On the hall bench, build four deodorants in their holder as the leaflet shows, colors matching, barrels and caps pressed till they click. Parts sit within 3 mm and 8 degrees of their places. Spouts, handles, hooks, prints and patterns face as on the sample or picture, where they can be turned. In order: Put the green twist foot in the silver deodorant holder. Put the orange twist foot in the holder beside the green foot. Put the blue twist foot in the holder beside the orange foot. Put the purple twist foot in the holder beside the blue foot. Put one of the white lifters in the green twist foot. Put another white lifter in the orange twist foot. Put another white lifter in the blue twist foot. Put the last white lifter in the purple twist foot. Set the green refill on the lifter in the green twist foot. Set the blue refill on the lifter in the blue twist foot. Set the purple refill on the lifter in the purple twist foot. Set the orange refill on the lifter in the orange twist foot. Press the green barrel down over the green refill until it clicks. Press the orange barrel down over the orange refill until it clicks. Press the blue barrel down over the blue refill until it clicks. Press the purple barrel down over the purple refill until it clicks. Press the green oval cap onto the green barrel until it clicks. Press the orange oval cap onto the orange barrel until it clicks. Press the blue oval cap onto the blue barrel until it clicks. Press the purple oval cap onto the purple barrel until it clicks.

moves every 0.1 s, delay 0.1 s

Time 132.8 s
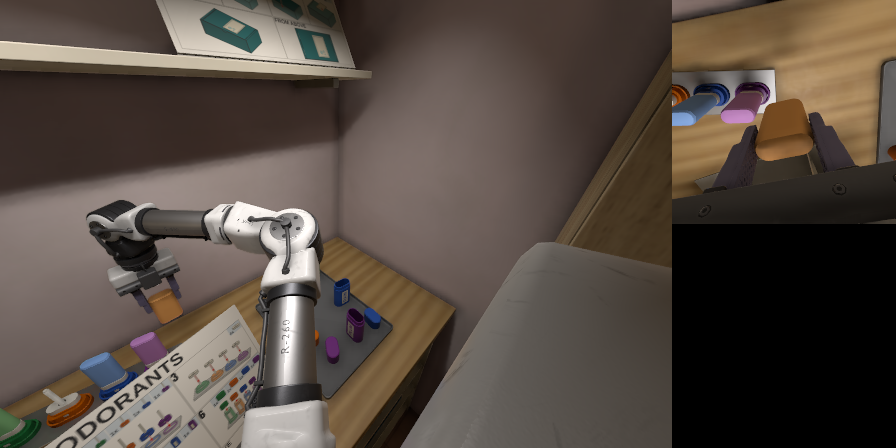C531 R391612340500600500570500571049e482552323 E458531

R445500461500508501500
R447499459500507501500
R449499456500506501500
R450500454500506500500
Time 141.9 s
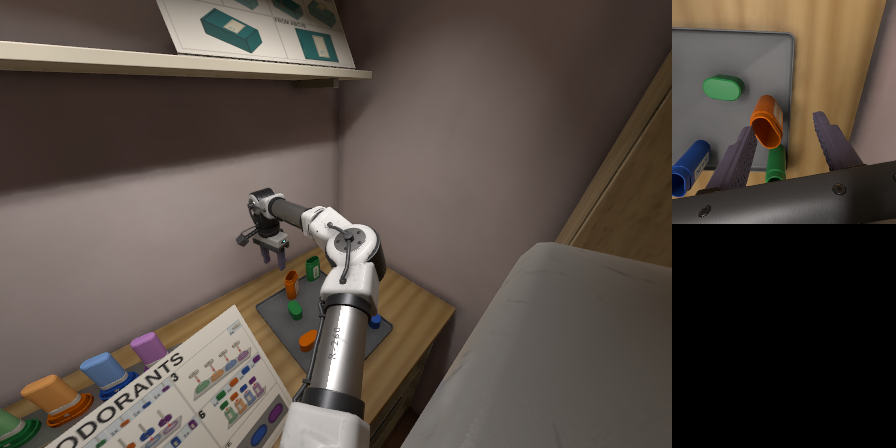C531 R451624393499600500415500553057e508560323 E458531

R551500543500513499500
R547504539500511499500
R540510534501509499500
R527519524501506500500
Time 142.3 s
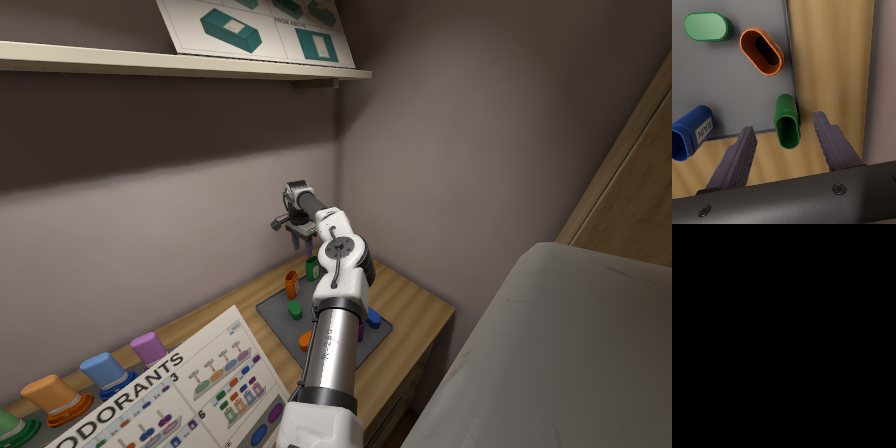C531 R472625410500600499426500567057e504566325 E458531

R512525512
R503522504
R500511501
hold
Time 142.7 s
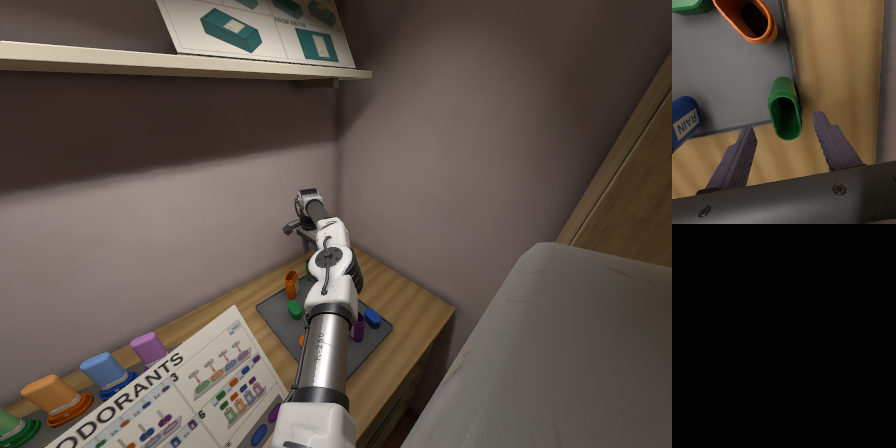C531 R477634415499600500429500570057e499573327 E458531

hold
hold
R500510500500500499492
R499521500
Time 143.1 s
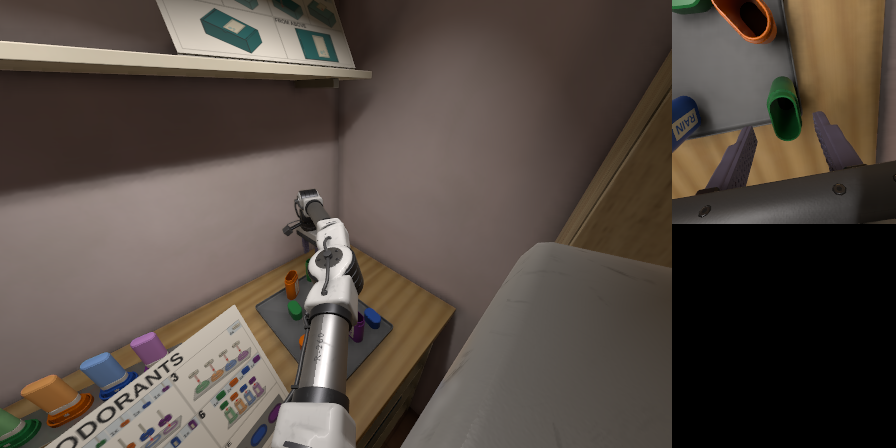C531 R477634415500600500429500570057e499573327 E458531

R499530500
R500530501
R500525500
R500518500
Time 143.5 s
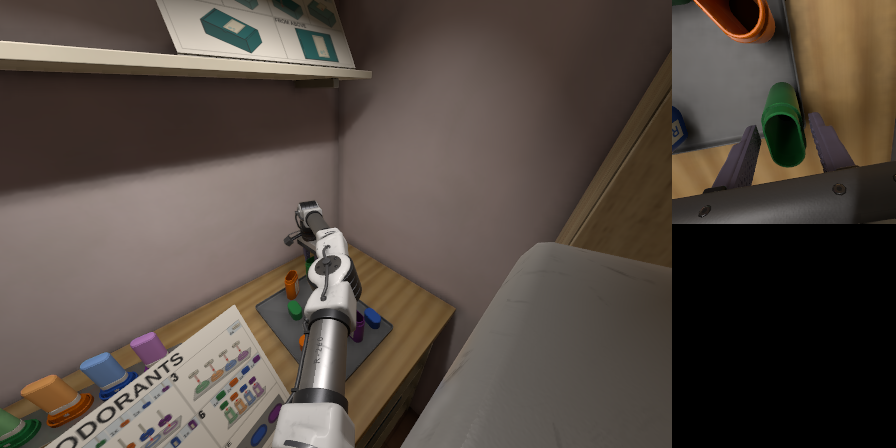C531 R477646415500600500429500570049e499579328 E458531

R500510500
hold
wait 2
R500499500500500500475
hold
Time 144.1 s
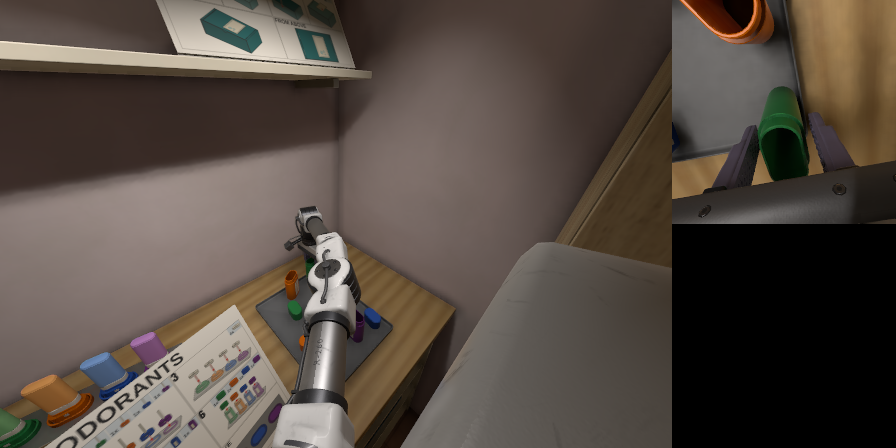C531 R477649415500600500429500570049e499581328 E458531

hold
hold
hold
hold
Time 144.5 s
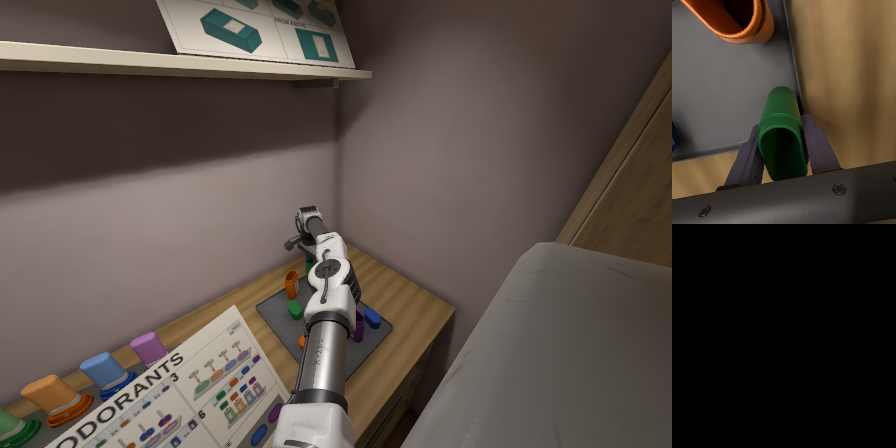C531 R477649415500600500429500570035e499581328 E458531

R500493500500501500500
R500480500500502500500
R499462499500506500500
R498446498500512501500
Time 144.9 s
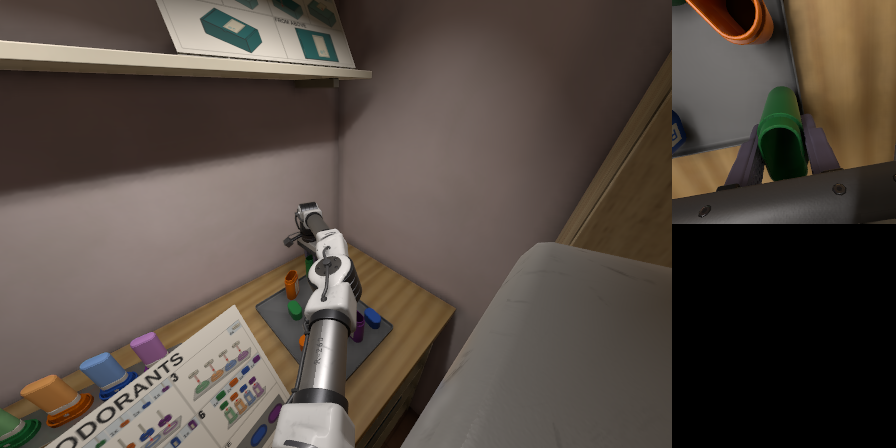C531 R477644415500600500430500572034e499579328 E458531

R494437494500517501500
R488437490500521500500
R480450484500521500500e504465493
R472469478499520500500
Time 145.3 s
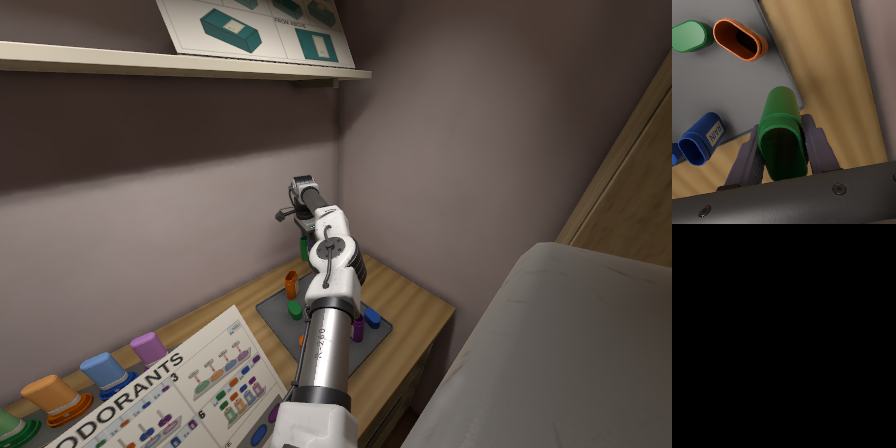C531 R473619412500600500451500587034e500567326 E458531

R464486470499522501500
R455495463500526501500
R450499458500530501500
R447500456499533501500
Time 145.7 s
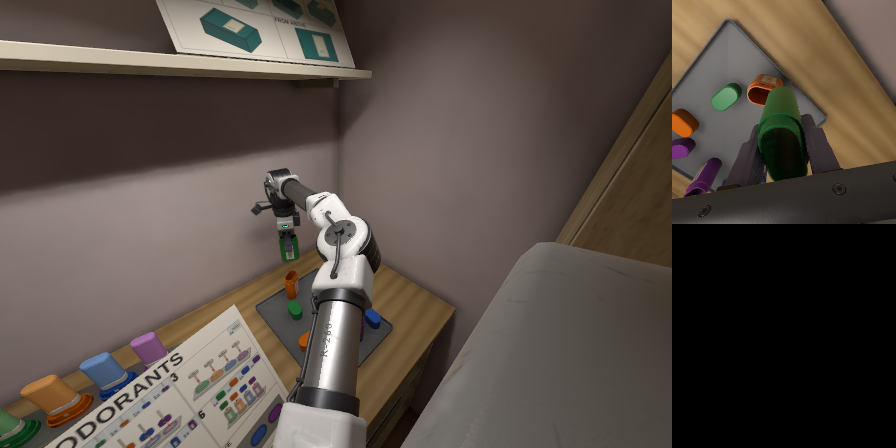C531 R457613398500600500483500599034e505556323 E458531

R447501456499534501500e497494499
R447500457499535500500e494503502
R448500457500537500500e489503503
R447500456500538500500e484502503
